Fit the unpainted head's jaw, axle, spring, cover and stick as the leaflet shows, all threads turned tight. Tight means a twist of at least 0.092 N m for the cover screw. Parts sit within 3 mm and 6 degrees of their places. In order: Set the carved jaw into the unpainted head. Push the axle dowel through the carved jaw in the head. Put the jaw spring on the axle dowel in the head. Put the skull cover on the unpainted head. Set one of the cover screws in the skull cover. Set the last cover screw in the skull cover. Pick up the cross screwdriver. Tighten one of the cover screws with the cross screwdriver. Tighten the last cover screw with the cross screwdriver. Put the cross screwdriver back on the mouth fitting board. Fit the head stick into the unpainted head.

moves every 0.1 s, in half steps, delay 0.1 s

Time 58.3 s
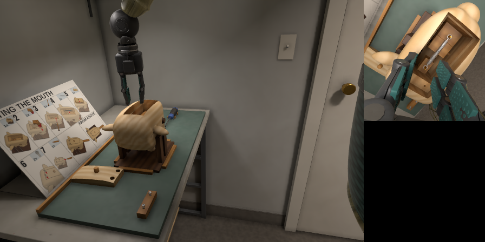C525 R455559439500600500598500519035e536412435

R456500454499420502500e486534517
R457500453499420502500e485534516
R455500452500418500500e482536512
R454502453500418500500e481540511
R456502454500418500500e479538510
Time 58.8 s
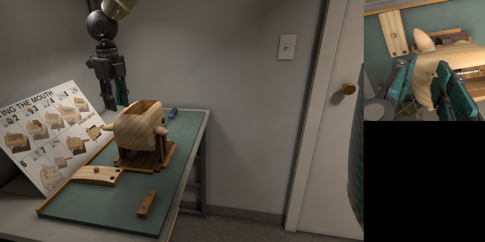C525 R443559426501600500556499583035e532421439

R457504455497418501500
R461510458497418501500
R466518464499418502500
R470526469500418500500e478548507
R476534475500420500500e481554511
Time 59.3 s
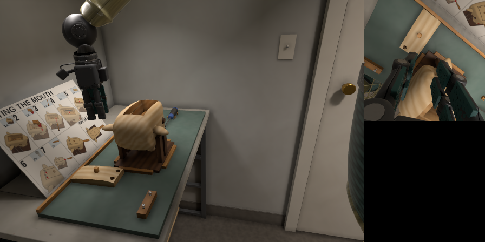C525 R432561415501600500481500598035e525432441

R482542481499420502500e482554512
R485548483499420502500e482554512
R490556486499418502500e482560512
R492562490500418500500e485558509
R493564493500418500500e485562509
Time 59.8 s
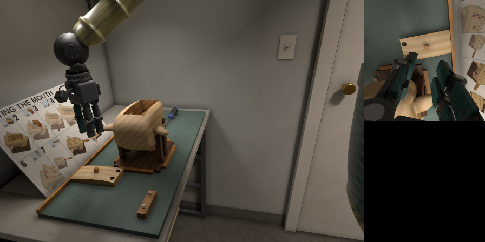C525 R427573410500600500418500557035e520448444

R492562490499418502500
R494562491497418501500
R494558491500424500500
R496536495500452500500e493536503
R499512497
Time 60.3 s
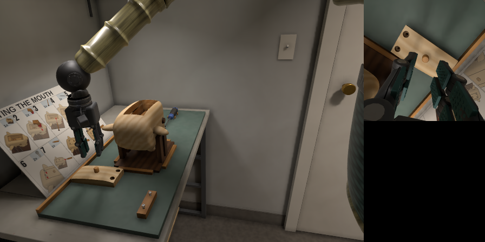C525 R425590408500600500401501484035e515463445

hold
hold
hold
hold
R498526499
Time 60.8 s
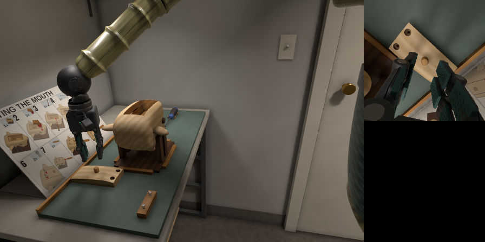C525 R425592407500600500403500477035e516466446

R497552501499500502500
R500558500
R497544501
R500532500e492528497
R503524499
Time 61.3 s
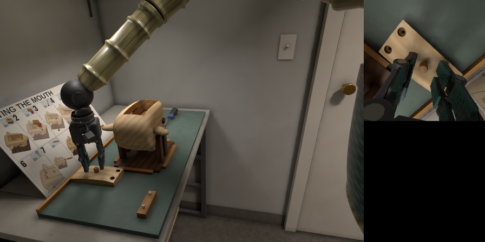C525 R424603408500600500403500477035e513472444

R503514499
hold
hold
hold
R500498500500500500466
hold
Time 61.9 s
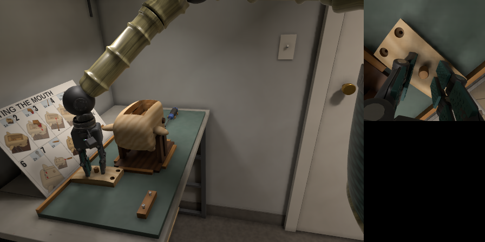C525 R424606408500600500403500477035e512475444

hold
hold
hold
hold
hold
R498464499500502500500
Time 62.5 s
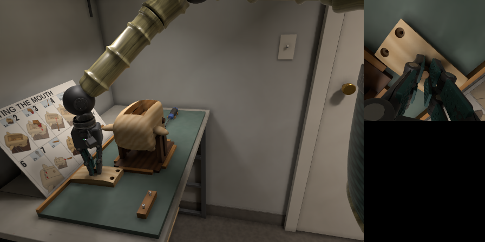C525 R424606408500600500403500478011e512475444

R500428500500508500500
R505398503500528500500e524430511
R508382505502546501500e532422514
R509372508500556500500e533412507
R512376510499560497500e536414504
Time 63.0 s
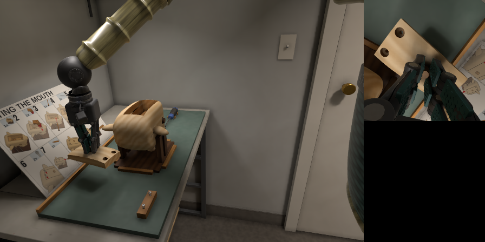C525 R425583409499600500400499502011e517460446

R516378515499564497500e542418506
R527384525501568498500e551418510
R549406546500574500500
R569436567500576500500
R583466578498572499500e585454539
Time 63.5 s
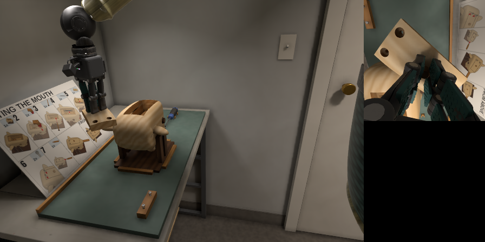C525 R434554417499600500422499562011e531437449

R588486584499566497500e585470541
R591498588501562498500e586474540
R587500583500558500500e581478534
R568512564500546500500e557490526
R545524541501530498500e529502514
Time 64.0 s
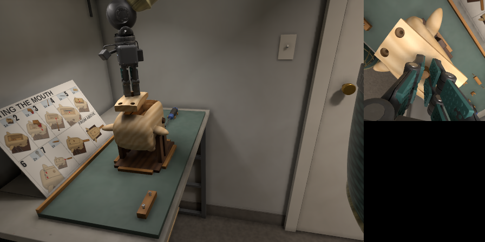C525 R457552440498600499469500595011e555428460

R520522520501516498500
hold
hold
hold
hold
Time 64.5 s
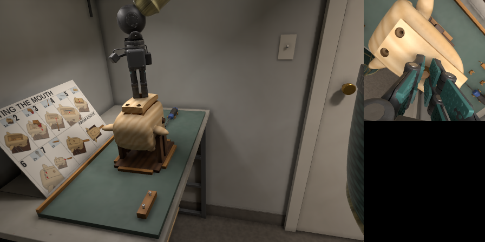C525 R462555444499600500480500598011e559428462

hold
hold
hold
R501504498
R500510500
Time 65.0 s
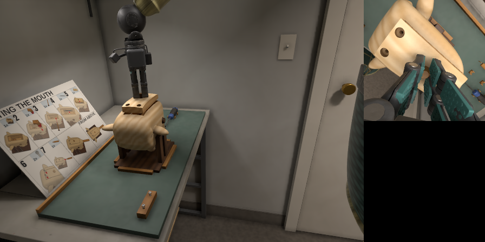C525 R462555444499600500479500598011e559428462

R499512502
R500512500
hold
hold
hold
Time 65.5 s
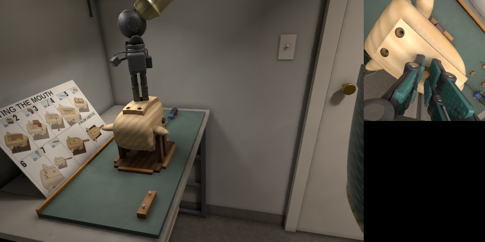C525 R462558444499600500480500598011e558429462

R501508498
R500516500
R500518500
R498514499
R499508497
hold
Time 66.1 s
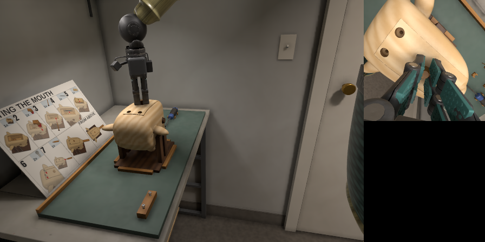C525 R462562444499600500480500598011e556431462

hold
R500502500500500500519
hold
hold
hold
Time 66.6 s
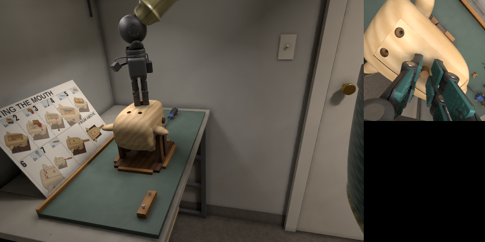C525 R462562444499600500480500598028e556431462

R501498498
hold
hold
hold
R503464492500502500489e516484501
R509432479500508500500e529464495
